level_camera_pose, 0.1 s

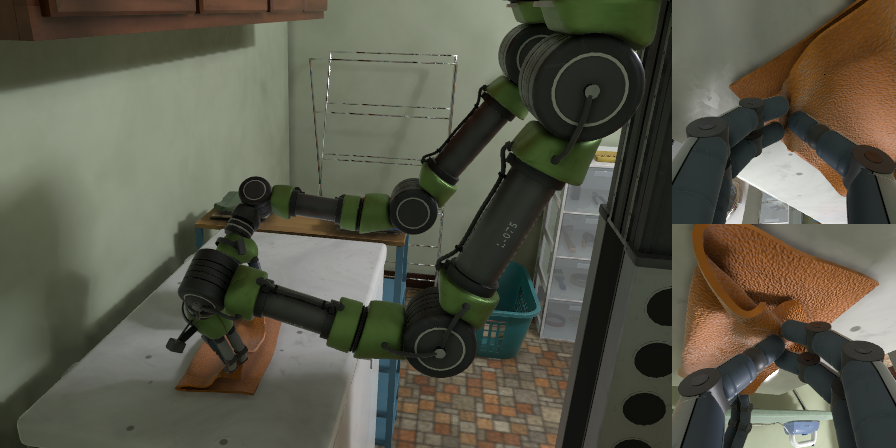R -176 591 1060, 25 86 -46, 89 -1 47, 0, tips 0 -8 145, 12 6 146, -12 -1 144. L -179 594 858, 24 94 24, -72 1 70, 0, tips 0 12 145, 12 -5 146, -12 -6 147. Base. Camera 1496, 1 36 93, 100 -2 0
R456648515525586454589499547000t500500500i500500500m500500500 L455649465524594524428501570000t500500500i500500500m500500500 B500500500

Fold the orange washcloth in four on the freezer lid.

R456648515526590465587494549000t500514493i500487495m500493496 L456649465523596517430504571000t500484492i500513494m500515493
